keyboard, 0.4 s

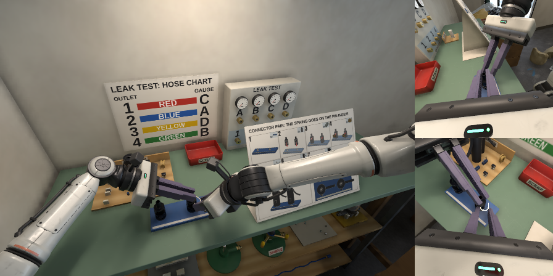R -20 512 385, -46 79 39, 66 1 75, 24. L -52 477 392, 85 52 14, 16 0 -99, 12. Base. Camera 559, 0 56 83, 100 0 0

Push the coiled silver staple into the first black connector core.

R> x6 L> x4
